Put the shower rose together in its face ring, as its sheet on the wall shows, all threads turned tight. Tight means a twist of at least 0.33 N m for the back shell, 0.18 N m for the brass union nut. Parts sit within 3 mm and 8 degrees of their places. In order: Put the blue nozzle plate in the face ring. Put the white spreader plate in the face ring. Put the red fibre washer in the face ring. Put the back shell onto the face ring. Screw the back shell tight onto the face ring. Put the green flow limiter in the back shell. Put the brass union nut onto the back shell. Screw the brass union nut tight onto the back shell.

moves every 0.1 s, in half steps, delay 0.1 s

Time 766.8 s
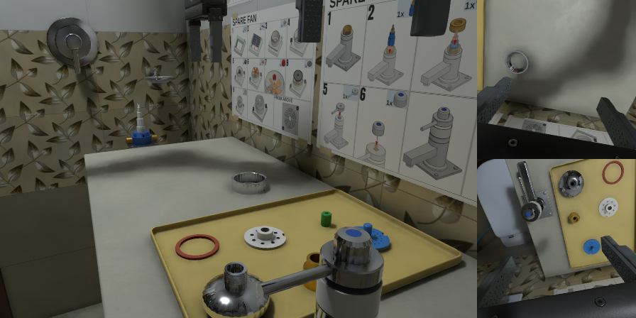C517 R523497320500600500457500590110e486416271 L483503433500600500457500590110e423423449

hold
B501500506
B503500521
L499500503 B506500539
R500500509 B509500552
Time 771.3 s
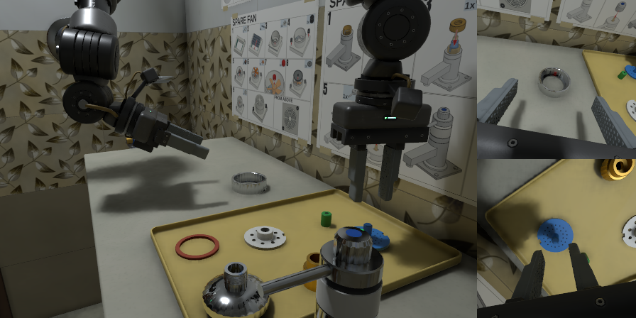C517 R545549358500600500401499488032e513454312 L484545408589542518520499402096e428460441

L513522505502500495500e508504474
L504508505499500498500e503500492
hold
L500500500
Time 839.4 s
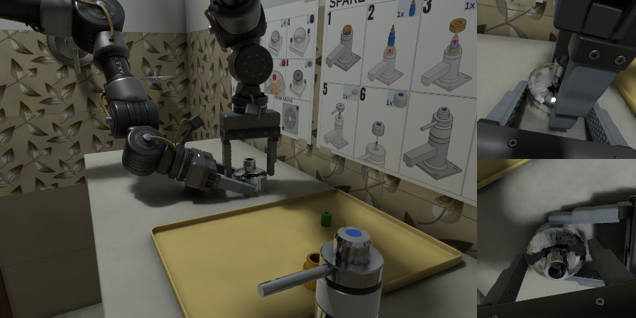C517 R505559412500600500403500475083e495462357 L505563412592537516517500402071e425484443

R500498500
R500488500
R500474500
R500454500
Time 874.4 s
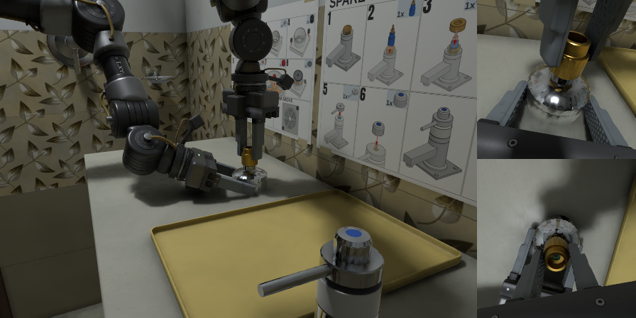C517 R505549412500600500551500414032e497459355 L505563412592537516517500401071e425483443

R500500500500616500500e498498501
R500500500500616500500e498498501
R500500500500616500500e500498500
R500500500500614500500e500502500
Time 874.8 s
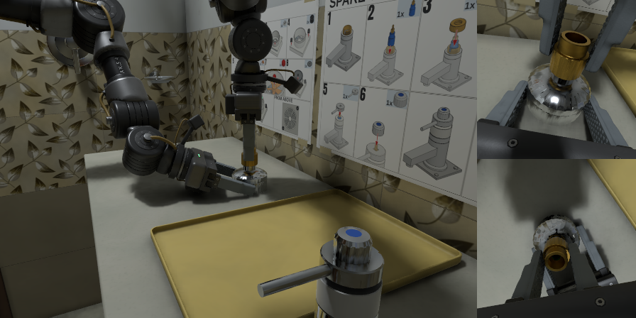C517 R505549412500600500483500402032e497459355 L505563412592537516517500401071e425484443

R500500500498616501500e501500502
R500500500498616501500e499498503
R500500500498616501500e501498502
R500500500500616500500e500500500
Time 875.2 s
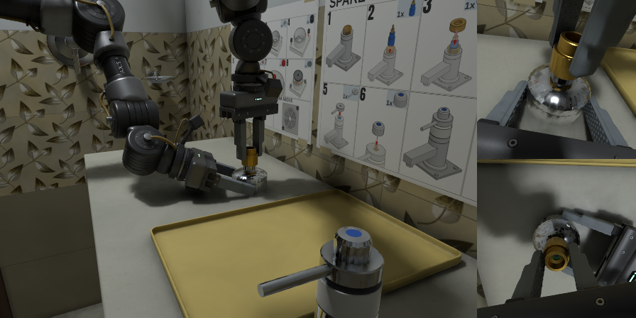C517 R505549412500600500412500453032e496459355 L505563412592537516517500401071e425483443

R500500500500616500500
R500500500500616500500e502502499
R500500500500616500500e500494500
R500500500500614500500
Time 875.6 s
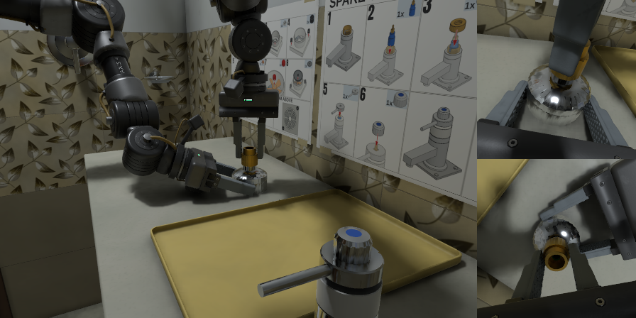C517 R505549412500600500402500522032e497460355 L505563412592537516517500401071e425483443

R500498500500616500500e504510498
R500498500501606502500
R500498500500566500500e498504501
R497500499500526500500
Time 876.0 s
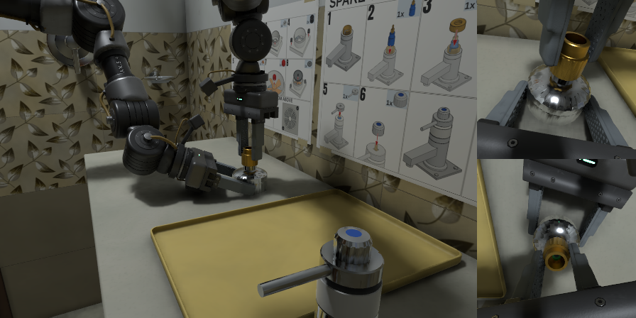C517 R505549412500600500446500584032e497461355 L505563412592537516517500401071e425483443

hold
hold
R500498500500500500510
R500498500500500500509
hold
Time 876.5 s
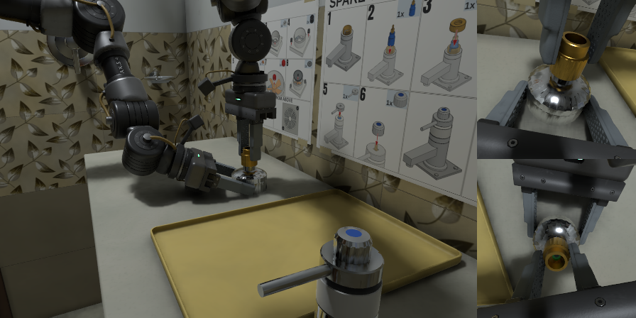C517 R505549412500600500448500585032e497461355 L505563412592537516517500401071e425483443

hold
hold
R500500500500472500500
R500502500500430500500
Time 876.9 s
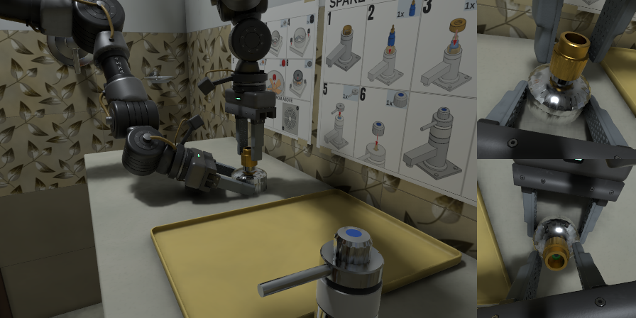C517 R505549412500600500448500585041e497461355 L505563412592537516517500401071e425484443

R500500500500400500500e495474504
R500500500500390500500
R500498500500388500500
R497502499498388501500
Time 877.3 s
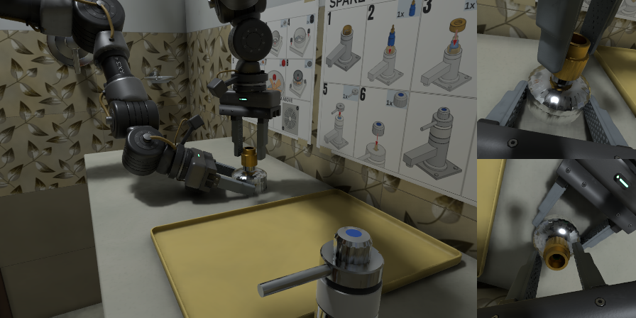C517 R505549412500600500405500532041e496456356 L505563412592537516517500401071e425483443

R500500500500388500500e491474508
R500500500500388500500
R500498500500388500500
R499500498500388500500e498494501
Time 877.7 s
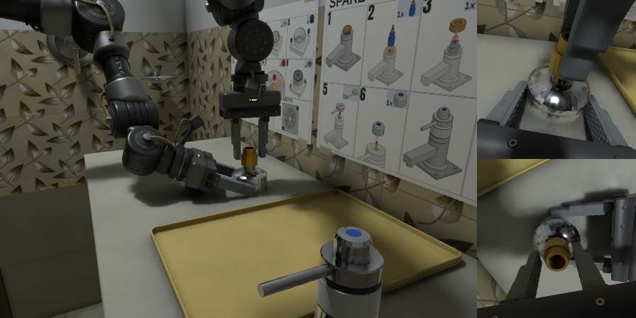C517 R505549412500600500407500464041e494452357 L505563412592537516517500401071e425483443

R500500500500388500500
R502502499500388500500e502506499
R501500502500388500500e502506499
R500500500500388500500e502506499
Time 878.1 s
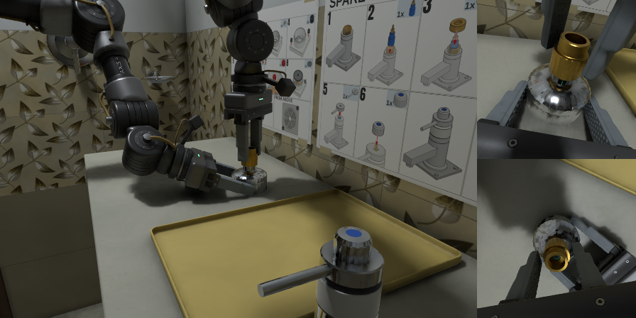C517 R505549412500600500459500409041e494451357 L505563412592537516517500401071e425483443

R500498500500416500500
R500498500500458500500e500500500
R500500500
hold
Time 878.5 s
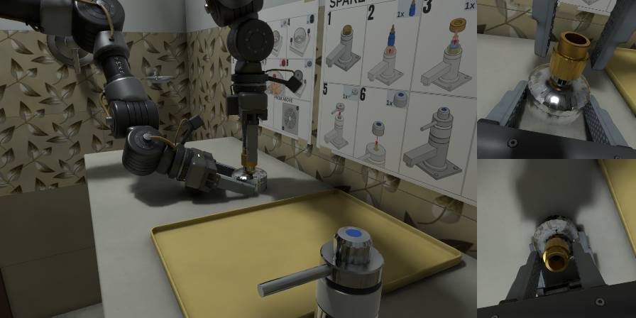C517 R505549412500600500515500401041e494451357 L505563412592537516517500401071e425483443

R500500500
R500498500500500500493
hold
R500500500500500500493
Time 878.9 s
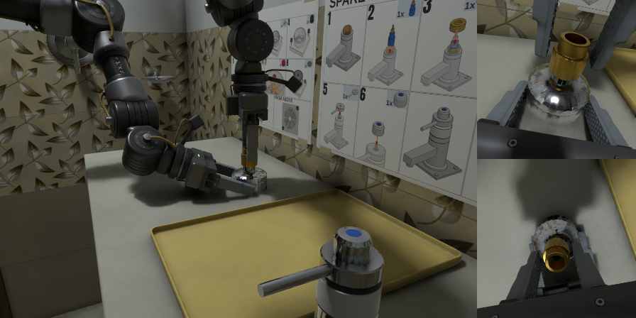C517 R505549412500600500515500401034e494452357 L505563412592537516517500401071e425483443

R500500500500500500493
hold
R500500500500500500493
R500500500500510500504
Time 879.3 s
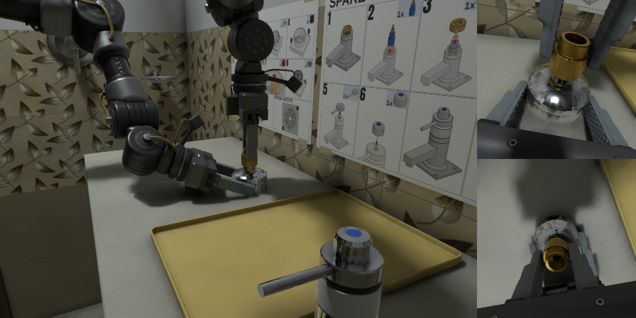C517 R505549412500600500515500401032e494451357 L505563412592537516517500401071e425483443

R500500500500550500500
R500500500500590500500
R500500500500610500500
R500500500500612500500
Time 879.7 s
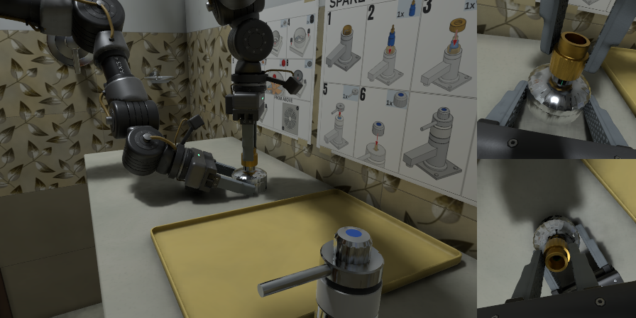C517 R505549412500600500474500403032e495454356 L505563412592537516517500401071e425483443

R498500501500612500500
R498500501500614500500e507516495
R498500501500614500500e502508499
R500500500500610500500e500502500
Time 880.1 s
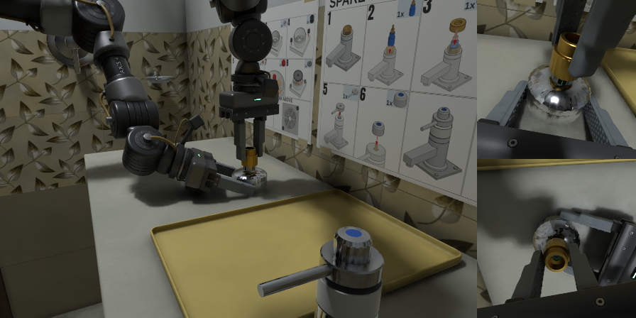C517 R505549412500600500413500451032e496459355 L505563412592537516517500401071e425483443

R500500500500596500500e500502500
R500500500500580500500
R500500500500572500500e500498500
R500500500500564500500
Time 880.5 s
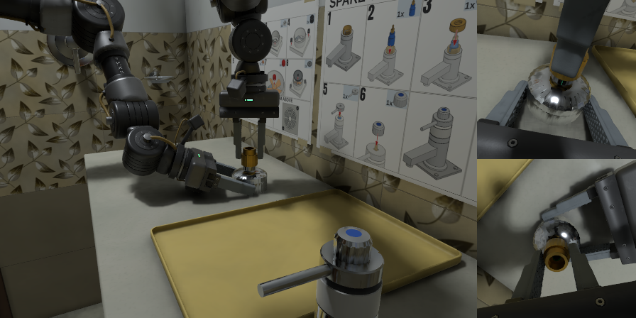C517 R505549412500600500401500512032e496460355 L505563412592537516517500401071e425483443

R500500500500542500500
hold
hold
R500500500500504500500
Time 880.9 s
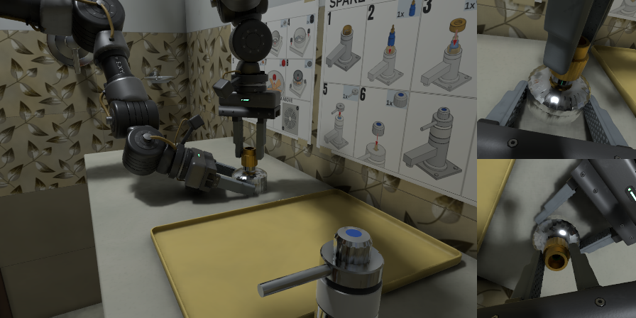C517 R505549412500600500407500536033e496460355 L505563412592537515516500401071e425483443

R500500500500524500500e502498499
R500500500500546500500e502494499
R500500500500558500500
R500500500500560500500
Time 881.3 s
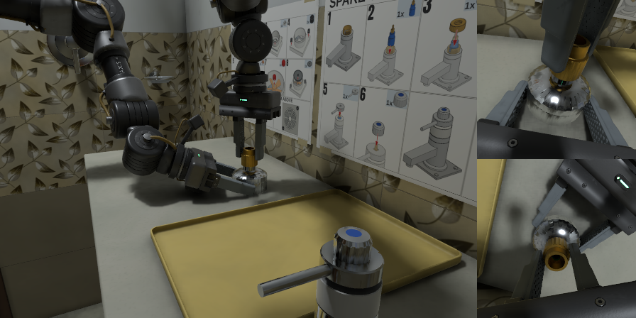C517 R505549412500600500419500558033e496460355 L505563412592537515517500401071e425483443

R500500500500560500500
R499502498500556500500e501508497
R500502500500538500500
hold
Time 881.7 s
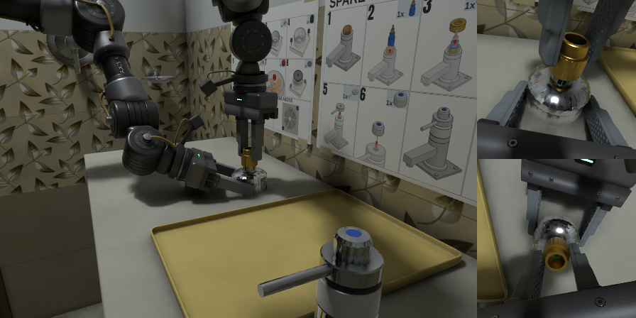C517 R505549412500600500444500583032e497462355 L505563412592537515517500401071e425483443

hold
R500500500
hold
R500500500500500500518 L500500500500498500523
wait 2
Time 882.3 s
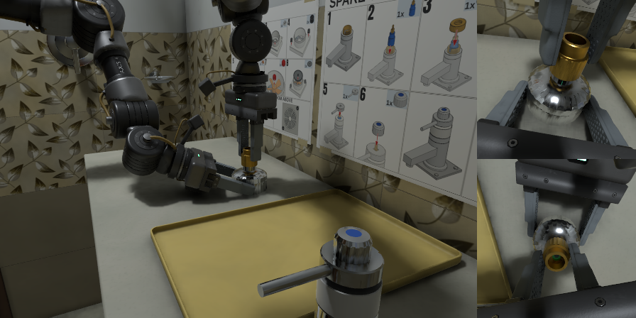C517 R505549412500600500445500584033e497462355 L505563412592537515517500401071e425483443

hold
hold
hold
R500494500 L496498500
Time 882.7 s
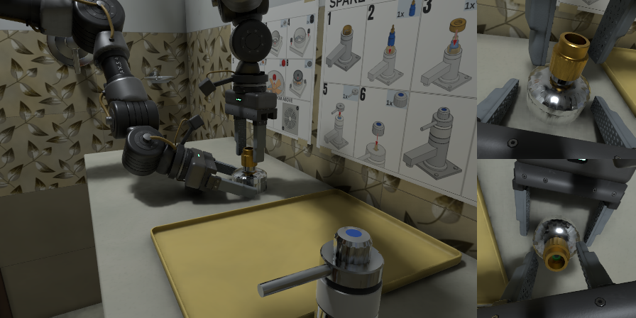C517 R505550412500600500445500584050e497462355 L505563412592537516517500401094e425484443

R500484500 L488494499
R500464500e499464498 L476486495e492496517
R497442499e498446496 L458476490e483500531
R487424486e506430480 L438466488500498500500e484490533
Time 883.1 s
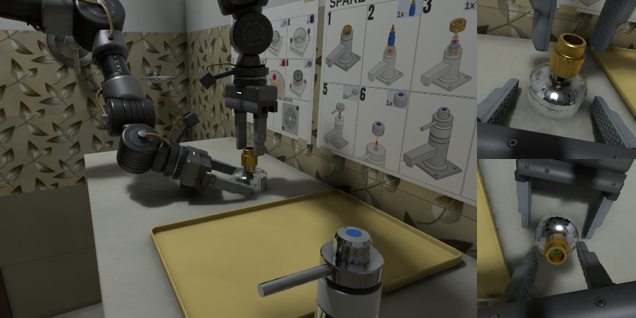C517 R505543412500600500445500584050e497455354 L500561411592537516517500402094e423483446

R468418462e518424453 L418456484
R455430437e524420435 L415452481500496500500
R446454421500498500500e527438431 L419454479e514442487
R448478427e530476439 L436464484e517446479
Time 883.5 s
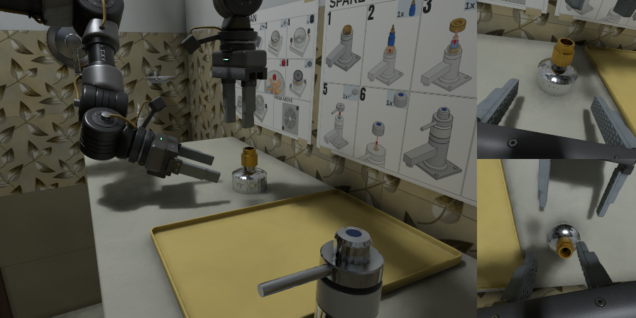C517 R498530403501600500445500584050e499444347 L486553408591537518519500402094e423477449

R460492450e528524455 L457476493500498500500e511458484
R477498473e524542474 L477488497
Re512530488 L491494500
R499502498
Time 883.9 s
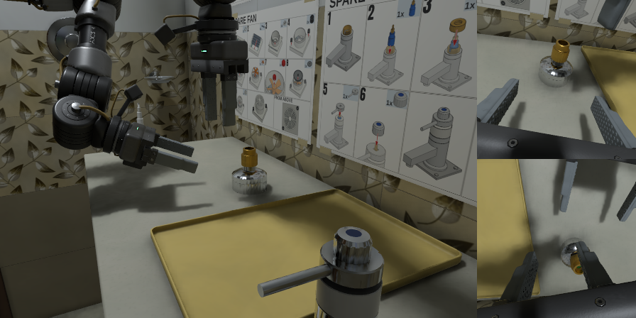C517 R492528394500600500445500583050e505445337 L478548406591537519520500402094e426468446

hold
hold
hold
hold
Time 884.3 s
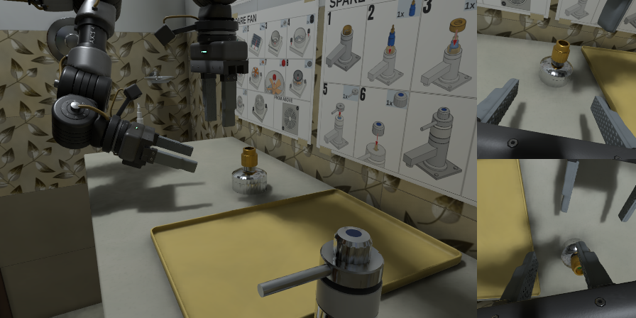C517 R491528394500600500444500583050e505446337 L478548406591537519520500402094e425468446

hold
hold
hold
hold
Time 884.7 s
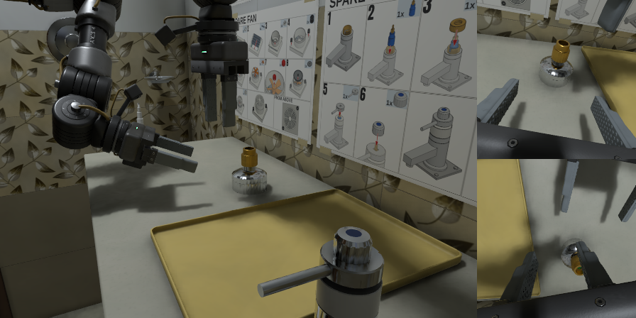C517 R492528394500600500444500583050e505446337 L478548406591537519520500402094e425468446

hold
hold
hold
hold
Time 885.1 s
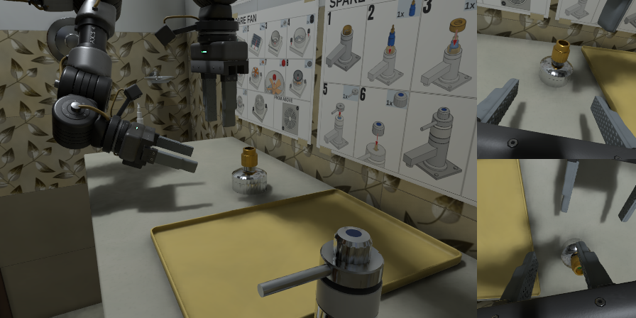C517 R492528394500600500444500583050e505446337 L478548406591537519520500402094e425468446

done
